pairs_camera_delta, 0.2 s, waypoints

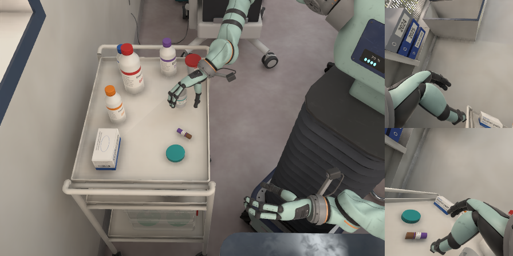R -25 -74 1054, -23 87 44, -88 0 -48, 68, tips 13 -1 104, 18 79 105, 4 80 106. L 145 147 753, -79 -32 53, 62 -35 70, 61, tips 13 -2 105, 18 -76 106, 4 -76 105. Camera 1711, 0 -58 -82

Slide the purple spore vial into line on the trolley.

R: position x=+5 y=+20 z=-5 rotation rx=+11.0 ry=-8.8 rz=-6.6 grip=+1 thumb thumb_x=+0 thumb_y=+0 thumb_z=+0 index index_x=+0 index_y=+0 index_z=+0 middle middle_x=+0 middle_y=+0 middle_z=+0 | L: position x=+0 y=+1 z=+0 rotation rx=+0.0 ry=+0.0 rz=+0.0 thumb thumb_x=+0 thumb_y=+0 thumb_z=+0 index index_x=+0 index_y=+0 index_z=+0 middle middle_x=+0 middle_y=+0 middle_z=+0
